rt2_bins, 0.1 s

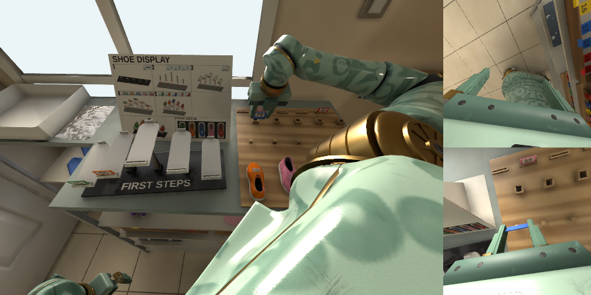R 340 -489 948, 22 -19 -96, -75 -66 -4, 43. L 376 166 660, 0 0 -100, 0 -100 0, 110. Base. Head -50 49. Camera 146 -60 1298, 42 -50 -76, -76 -65 0

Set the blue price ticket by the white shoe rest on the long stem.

0 134 146 132 128 127 129 178 128 128 128 128 128 128 0 128 128 128 128 128
